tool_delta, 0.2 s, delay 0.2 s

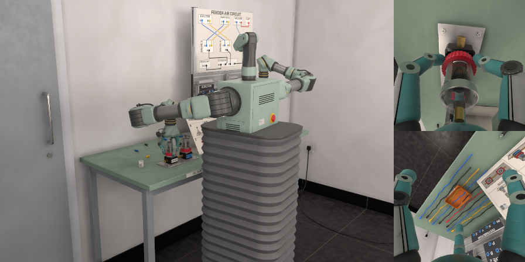R 397 361 2261, 0 100 0, -83 0 56, 142, tips 0 -82 147, 71 41 147, -71 41 147. L -137 567 1892, 0 100 0, -99 0 15, 51, tips 0 33 146, 29 -18 146, -29 -16 146. Base. Camera 632, 0 23 97, 100 0 0

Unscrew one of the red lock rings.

R500500500 L501499499500500370485t500478491i471518486m528515487 B500500500
